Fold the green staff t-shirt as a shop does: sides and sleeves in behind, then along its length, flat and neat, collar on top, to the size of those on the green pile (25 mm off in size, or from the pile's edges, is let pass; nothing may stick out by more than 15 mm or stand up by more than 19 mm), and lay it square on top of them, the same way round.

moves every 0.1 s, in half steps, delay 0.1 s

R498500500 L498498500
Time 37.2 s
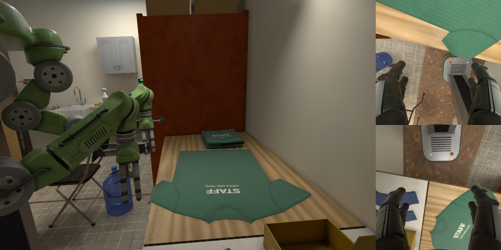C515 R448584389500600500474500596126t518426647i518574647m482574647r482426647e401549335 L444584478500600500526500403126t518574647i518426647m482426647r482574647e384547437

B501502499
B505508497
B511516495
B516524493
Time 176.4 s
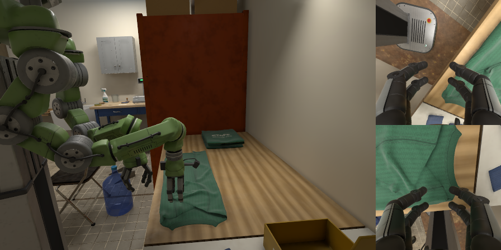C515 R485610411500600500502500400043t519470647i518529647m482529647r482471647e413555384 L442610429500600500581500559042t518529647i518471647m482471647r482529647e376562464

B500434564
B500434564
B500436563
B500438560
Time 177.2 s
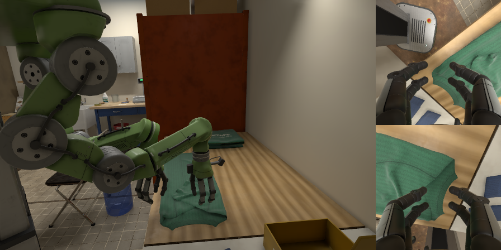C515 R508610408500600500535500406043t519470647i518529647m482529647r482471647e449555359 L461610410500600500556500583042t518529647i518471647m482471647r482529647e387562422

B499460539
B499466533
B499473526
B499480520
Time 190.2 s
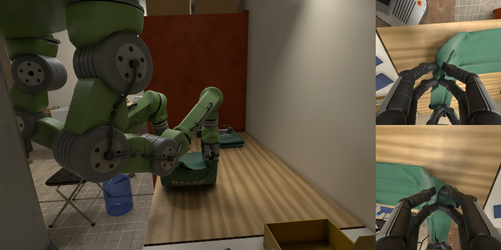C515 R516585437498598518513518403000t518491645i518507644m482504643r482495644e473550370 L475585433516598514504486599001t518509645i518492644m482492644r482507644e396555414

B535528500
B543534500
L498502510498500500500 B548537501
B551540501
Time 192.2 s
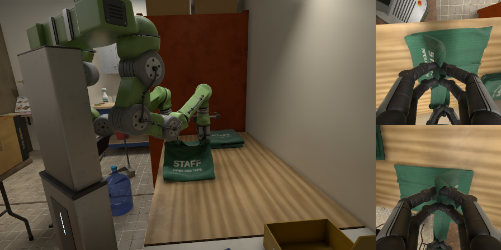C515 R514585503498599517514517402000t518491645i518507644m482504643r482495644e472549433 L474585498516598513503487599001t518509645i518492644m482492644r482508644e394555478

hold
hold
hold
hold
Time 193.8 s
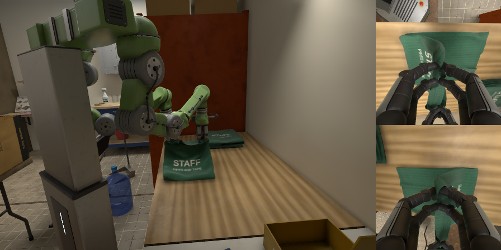C515 R513588511499599514507514401000t518491645i518507645m482504643r482495644e474550441 L473588507513599510495491599001t518509645i518492644m482492644r482508644e396554480

R495512525498508500500 L494510527496492501500
R495512523498508500500 L494512527496492501500
R495514522498506500500 L495512525498492502500
R497514522498504500500 L495514525498492502500
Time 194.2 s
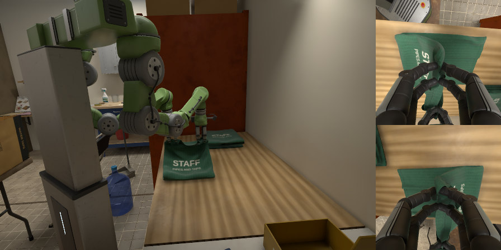C515 R512591516499599512502512401000t518491645i518507645m482504643r482495644e476550445 L472590513511599507490494599001t518509645i518492644m482492644r482508644e397555482

R497516522498504500500 L495514523498494502500
R496518520498506500500 L495518523498494502500
R496520520498506498500 L497518524498492502500
R496520520498504500500 L497522522498492502500
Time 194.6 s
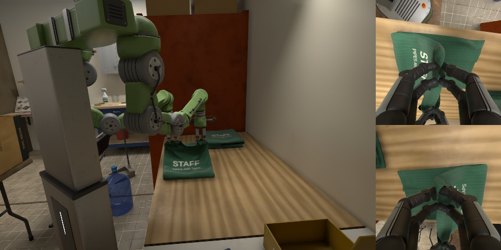C515 R512595521500600510498510400000t518491645i518507645m482504643r482495644e476551449 L471594519510599506485496599001t518509645i518492644m482492644r482507644e399555484

R496522520500504500500 L495524522498494500500
R498522520500506500500 L495524522498494500500
R498524520498506500500 L495524522496492501500
R496524520498506500500 L495524522496492501500
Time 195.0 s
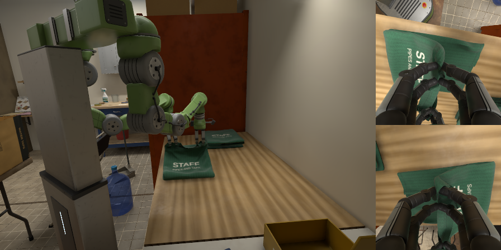C515 R512600526500600508494508400000t518491645i518507645m482504643r482495644e477551453 L471599523509600504480498598001t518509645i518492644m482492644r482507644e400557486

R496526518498506500500 L498526520498492502500
R498524518 L498526520498492502500
R496522518498504500500 L496524520498494502500
R496522520498506500500 L495524522498494500500
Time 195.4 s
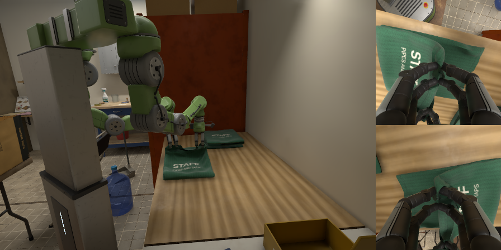C515 R511605530500600506491506401000t518491645i518507645m482504643r482495644e478552457 L471605528507600501474501597001t518509645i518492644m482492644r482507644e401558488

R498522520498506500500 L495524522498492500500
R496522520500506500500 L495524522498492502500
R496522518500504500500 L495522522498494502500
R498522518498504500500 L497522522496494499500
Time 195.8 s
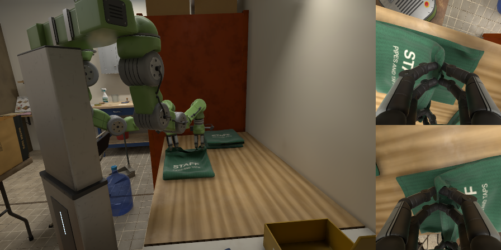C515 R511610534500600504487504401000t518491645i518507645m482504643r482495644e479551461 L470610533506600500470502595001t518509645i518492644m482492644r482507644e403559491

R498522518498506500500 L498522520496494499500
R496522520498506500500 L495522522498494500500
R496522518498504500500 L495524522498492500500
R496520518500504500500 L495522522498492500500
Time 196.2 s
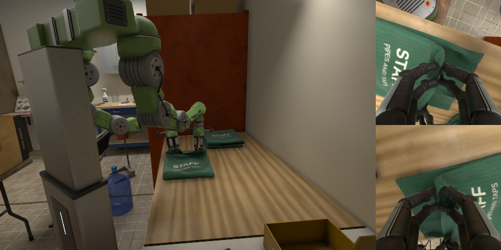C515 R511616538500600502483502401000t518491645i518507645m482504643r482495644e480550466 L470615538506600497465505594001t518509645i518492644m482492644r482507644e404559493

R497520516500504500500 L496520518498494500500
R497518514500504500500 L497518516498494500500
R497514512500504500500 L497516514498494500500
R498512510498504500500 L497514512498496500500
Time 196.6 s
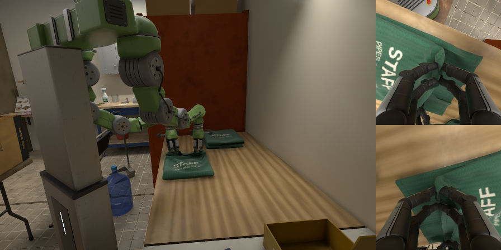C515 R510620542500600501481501402000t518491645i518507645m482504643r482495644e481548470 L469620542507600495461507592001t518509645i518492644m482492644r482507644e405560496

R498510508 L498510510
R499508506500502500500 L498508508500498500500
R497504503
R498502500 L500502502500498500500
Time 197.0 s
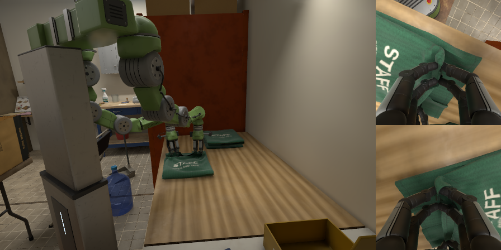C515 R510622544500600500479500402000t518491645i518507645m482504643r482495644e482547473 L469622544506600494459508591001t518509645i518492644m482492644r482507644e406560497

hold
R500498498
L498498498
hold
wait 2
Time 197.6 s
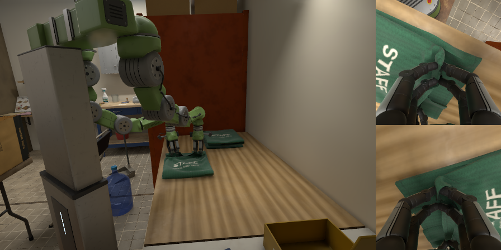C515 R510623544500600500479500402000t518491645i518507645m482504643r482495644e482547473 L469623544507600494459508591001t518509645i518492644m482492644r482507644e406560497

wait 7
R498496498
Re502504502 Le503510503
Re502512502 L498496498e503516503
Re502520502 Le503520505
Re502522502 Le505520505
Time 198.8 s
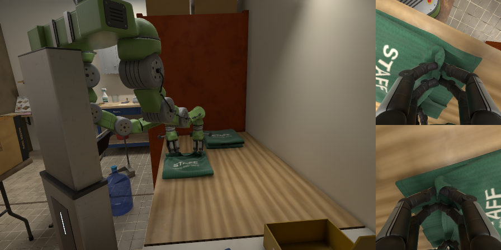C515 R510622544500600500479500402000t518491645i518507645m482504643r482495644e481550473 L469622544507600494459508591001t518509645i518492644m482492644r482507644e406563497

Re502522502 Le505520507
Re501518504 Le505516507
Re503512505 Le505512507
Re503508505 Le505508505
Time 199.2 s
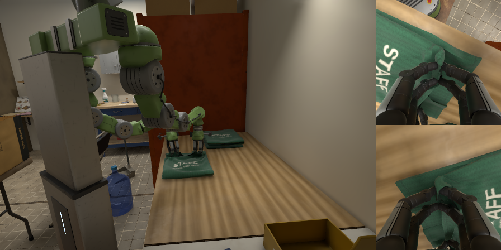C515 R510622544500600500479500402000t518491645i518507645m482504643r482495644e481554472 L469622544507600494459508591001t518509645i518492644m482492644r482507644e406567497

Re503506505 Le505506505
Re503504505 Le505506505
Re503504505 Le505504503
Re503502505 Le505502503
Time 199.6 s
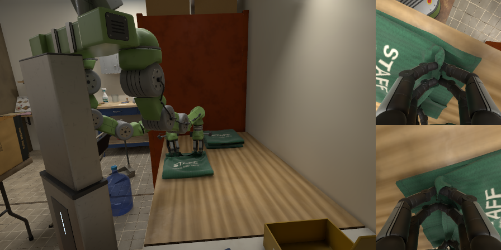C515 R510622544500600500479500402000t518491645i518507645m482504643r482495644e481556472 L469622544507600494459508591001t518509645i518492644m482492644r482507644e406568498

Re503502505 Le505502503
Re503502505 Le505502503
Re502510502 Le505510505
hold
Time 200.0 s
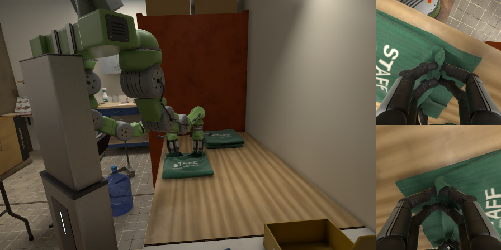C515 R510622544500600500479500402000t518491645i518507645m482504643r482495644e481557472 L469622544507600494459508591001t518509645i518492644m482492644r482507644e407569498

hold
hold
hold
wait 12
R501498496 L501498496 B500502499
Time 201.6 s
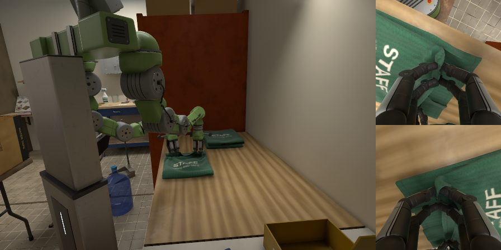C515 R510622544500600500479500402000t518491645i518507645m482504643r482495644e481557472 L469622544506600494459508591001t518509645i518492644m482492644r482507644e407570498

hold
R501498496 L501498496 B500504499
R503498497 L501500494 B500504499
R503498495500498500500 L504500493500498500500 B501506498
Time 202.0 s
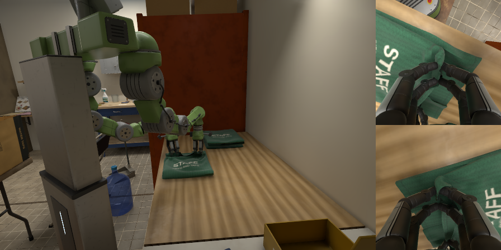C515 R510622544500600500478500402000t518491645i518507645m482504643r482495644e480558472 L469622544507600494459508591001t518509645i518492644m482492644r482507644e406570498

R503498495 L503498495 B501506497
R506498493 L506498493 B501507497
R506498493 L506498491 B500507497
R506498493500498500500 L506498489500498500500 B500508497
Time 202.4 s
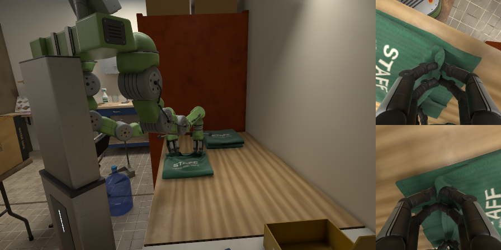C515 R510622544500600500478500402000t518491645i518507645m482504643r482495644e479558473 L469622544506600494459508591001t518509645i518492644m482492644r482507644e405569500

R506498491 L506498489 B500509496
R506498491 L506500491500498500500 B501510496
R508500491500498500500 L506500491 B501511496
R508500491 L508500490500498500500 B501511496
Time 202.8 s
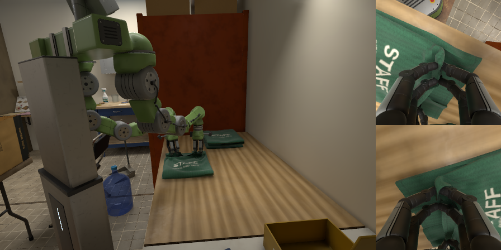C515 R510622544500600500479500402000t518491645i518507645m482504643r482495644e477558474 L469622544506600494459508591001t518509645i518492644m482492644r482507644e403569502

R508500490500498500500 L509498488 B501512495
R510498490 L509498486500498500500 B501513495
R511498488500498498500 L509498486 B501514494
R510496490 L509498488500498498500 B501513494
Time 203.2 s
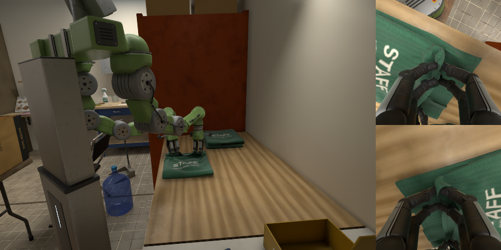C515 R510622544500600500478500402000t518491645i518507645m482504643r482495644e475559475 L469622544506600494459508591001t518509645i518492644m482492644r482507644e401569505

R510498490500498500500 L511498486500498498500 B501514494
R511498488500496500500 L512500484500496500500 B501515495
R511500486 L514500485 B501516494
R513500488500498500500 L511498486500498500500 B501516494
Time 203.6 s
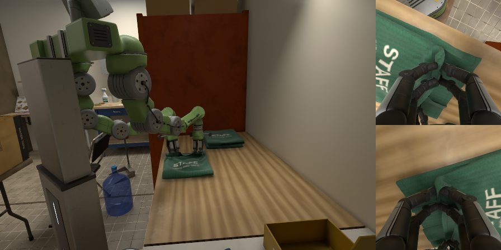C515 R510622544500600500479500402000t518491645i518507645m482504643r482495644e472559477 L469622544506600494458508591001t518509645i518492644m482492644r482507644e399569508

R513498488500498500500 L512498484500498500500 B501516493
R513496488 L512498484500496500500 B501516493
R513498486500498500500 L514498483 B501517493
R515498487500496500500 L514498483500498500500 B501518493
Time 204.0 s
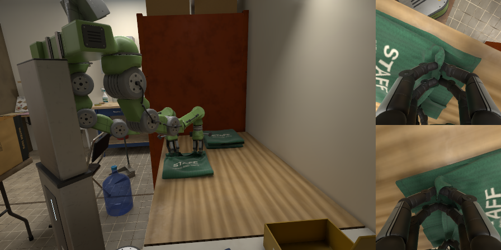C515 R510622544500600500478500402000t518491645i518507645m482504643r482495644e469559479 L469622544506600494459508591001t518509645i518492644m482492644r482507644e397568512

R513498486 L514498485500498500500 B501518493
R513498486500496500500 L512498484500496498500 B501518493
R513498486 L512500482 B501518493
R513500486500498500500 L514500483500498500500 B502518493
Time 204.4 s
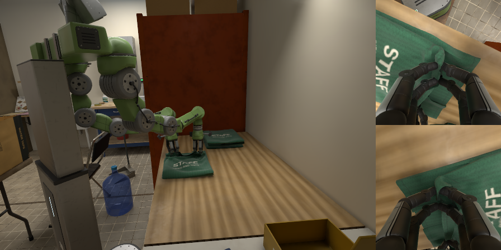C515 R509622545499600500479500402000t518491645i518507645m482504643r482495644e465559481 L468622544507600494459508591001t518509645i518492644m482492644r482507644e394568516

R513500486500498498500 L514498483500498500500 B502518493
R515500487500496498500 L514498483500496500500 B501518493
R513498486500496500500 L514498483 B501518493
R513496486 L514498483500496500500 B501518493
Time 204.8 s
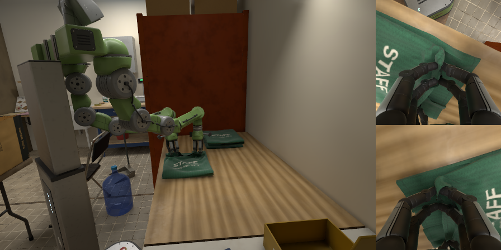C515 R509622545500600501479501402000t518491645i518507645m482504643r482495644e462560483 L469622544506600494459508591001t518509645i518492644m482492644r482507644e392567521

R513498486500498500500 L514498483 B501518493
R513498486500496500500 L514500485500498500500 B501518492
R513498486 L514498485500498498500 B502517493
R513498488500498500500 L512498484500496500500 B502517493
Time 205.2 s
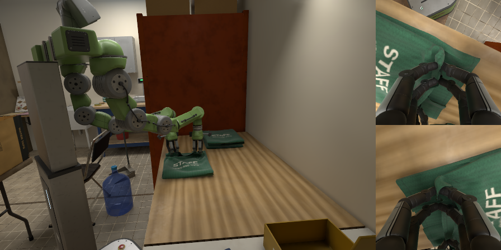C515 R509622545499600501479500402000t518491645i518507645m482504643r482495644e459559486 L469622545507600494459508591001t518509645i518492644m482492644r482507644e391566525

R515498489500498498500 L512498482 B501517493
R513498488500496498500 L512500484500498500500 B501517493
R511498486 L512498484500498498500 B501517494
R511498488500498500500 L512498484500496498500 B501517494
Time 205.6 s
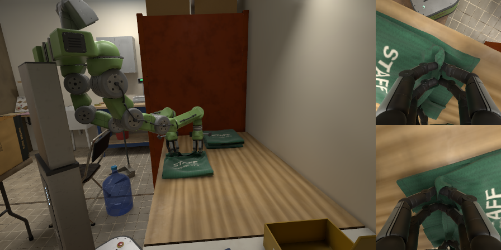C515 R509622545500600501479501402000t518491645i518507645m482504643r482495644e455559489 L468622545506600495459508591001t518509645i518492644m482492644r482507644e389565529

R511498488 L511498486 B501516493
R510498490500498500500 L511498486498498500500 B501515494
R510500490500496500500 L511498486498498500500 B501514494
R510498490 L509500486500498500500 B501514494
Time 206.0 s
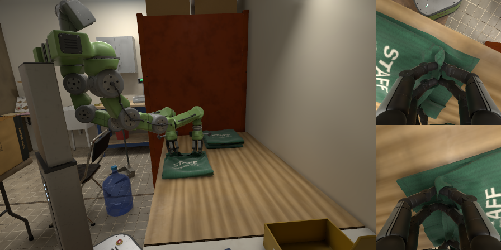C515 R509622545500600501479501402000t518491645i518507645m482504643r482495644e453559491 L468622545507600494459508591001t518509645i518492644m482492644r482507644e388565533

R511498488500498500500 L509498488 B501514494
R508498490 L509498488500498500500 B501513495
R506498491500498500500 L508498490500496500500 B501512495
R508498491 L506498489 B501512495
